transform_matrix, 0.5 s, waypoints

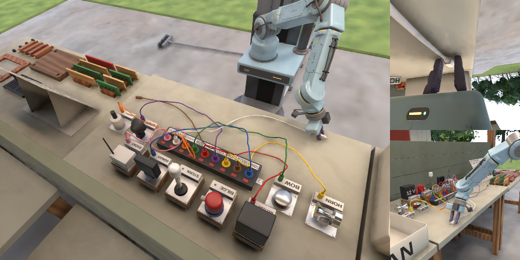R 531 412 15, 3 50 -87, -100 5 -1, 24. Camera 1246 317 768, -51 -38 -77, -51 86 -9
matrix: -0.043 -0.999 0.031 0.531 -0.867 0.053 0.495 0.412 -0.496 -0.006 -0.868 0.015; gripper: 0.024

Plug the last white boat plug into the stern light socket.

matrix: -0.044 -0.999 0.031 0.531 -0.868 0.054 0.493 0.412 -0.494 -0.005 -0.870 0.012; gripper: 0.000
